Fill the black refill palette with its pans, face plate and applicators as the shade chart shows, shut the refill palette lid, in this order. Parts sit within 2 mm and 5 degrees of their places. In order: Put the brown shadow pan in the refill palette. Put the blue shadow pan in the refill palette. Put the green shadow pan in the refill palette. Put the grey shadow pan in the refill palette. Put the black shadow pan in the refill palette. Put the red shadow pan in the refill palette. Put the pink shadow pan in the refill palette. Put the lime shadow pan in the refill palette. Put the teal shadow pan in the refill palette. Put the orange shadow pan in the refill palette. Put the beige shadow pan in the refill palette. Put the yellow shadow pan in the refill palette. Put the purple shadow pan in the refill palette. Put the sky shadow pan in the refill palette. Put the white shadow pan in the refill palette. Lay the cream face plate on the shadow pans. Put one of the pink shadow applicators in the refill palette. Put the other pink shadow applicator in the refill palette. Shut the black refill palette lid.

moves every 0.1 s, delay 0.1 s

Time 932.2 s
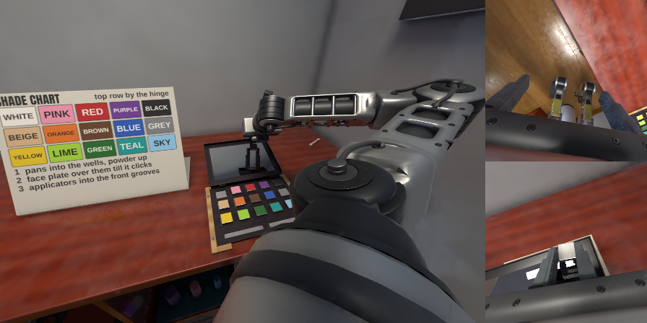C535 R509565388489564576599500514027e583523323 L393528250500600500551500586110e413485181 E440534

R483500500500497500500 L501500502 B500500483
R482500500500497500500 L501500502 B500500481
R480500500500497500500 L501500502 B500500480
R479500499500496500500 L500500502500501500500 B500500480
R478500498500496500500 L500500502 B500500479
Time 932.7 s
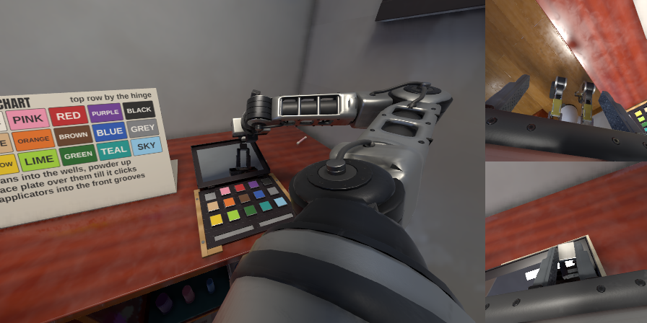C535 R499565388485564575598500520027e577525330 L394528251500600500552500585110e413485182 E440534

R477500498501496500500 B500500478
R476500498501496500500 L500500501 B500500477
R475500498500495500500 L500500501 B500500477
R475500497500495500500 L501500501 B500500477
R474500496500495500500 B500500476
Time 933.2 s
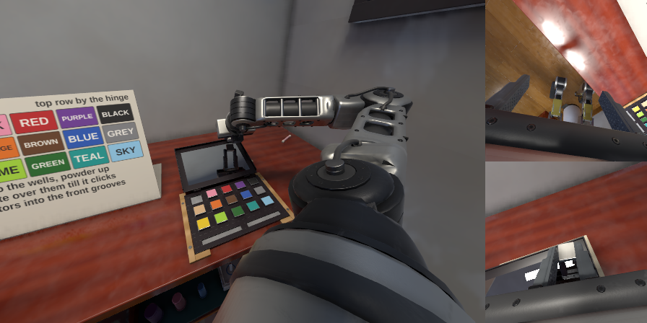C535 R486566387479564574596500528027e569528337 L394528252500600500553500585110e413485183 E440534

R474500496500495500500 L500500501 B500500476
R474500495500495500500 L500500501500501500500 B500500476
R473500494500495500500 B500500476
R473500494500496500500 L500500500 B500500476
R473500494500496501500 B500500476
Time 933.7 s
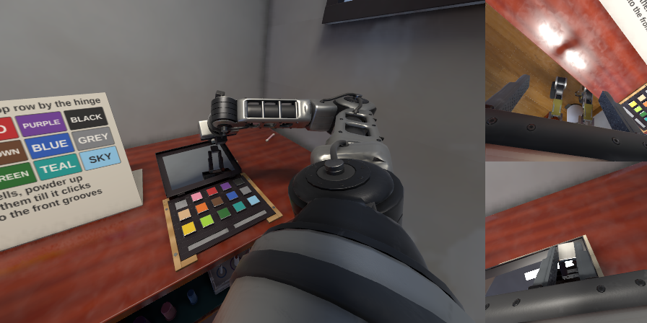C535 R471566384472564572593499537027e559533345 L394528253500600500553500585110e413485183 E440534

R474499494500495501500 B500500476
R474499493500495500500 B500500476
R474500492500495500500 B500500476
R474500492500495500500 B500500477
R475500491500495500500 L500500499 B500500478
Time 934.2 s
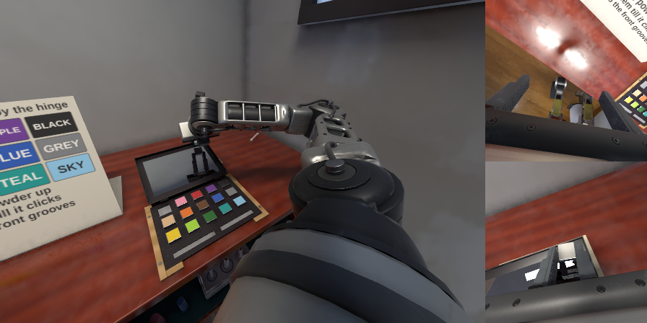C535 R457566380466564569589500545027e547538350 L394528253500600500553500585110e413485183 E440534

R475500491500495500500 L499500498500499500500 B500500478
R476500491500496500500 B500500479
R477500491500496500500e480503504 L500500499 B500500480
R478500490500495500500e482501503 L500500499 B500500481
R479499490500495501500 L500500498 B500500482
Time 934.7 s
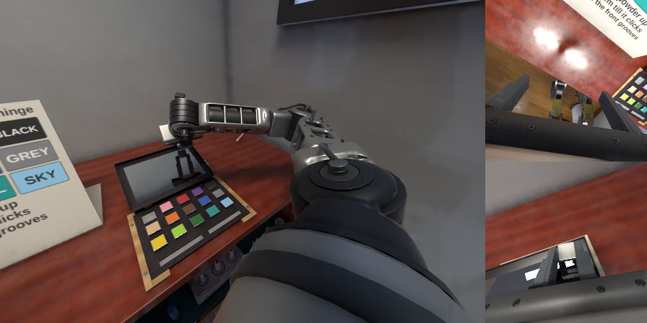C535 R444565375460564566585500552027e536541352 L394528252500600500553500585110e413485183 E440534

R480500491500496501500 B500500483
R481500492500497500500 L499500498 B500500484
R483500492500497500500 L499500498500499500500 B500500485
R484500491500497500500 B500500486
R485500492500497500500 L500500498 B500500487
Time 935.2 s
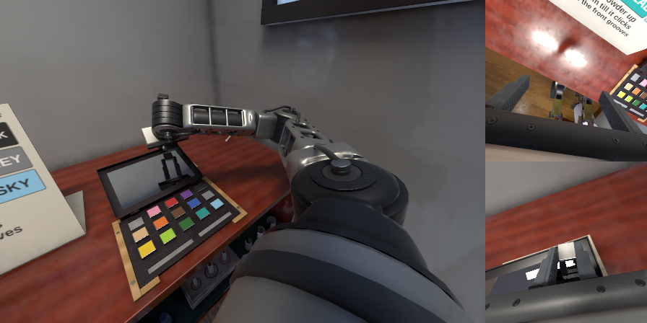C535 R433565370455564563581500558027e527543353 L393528251500600500552500585110e413486182 E440534

R486500493500497500500 B500500489
R487500493500497500500 L500500498500499500500 B500500490
R488500493500497500500 L500500497 B500500491
R490500494 L499500497 B500500493
R491500495500498500500 L499500497500499500500 B500500495
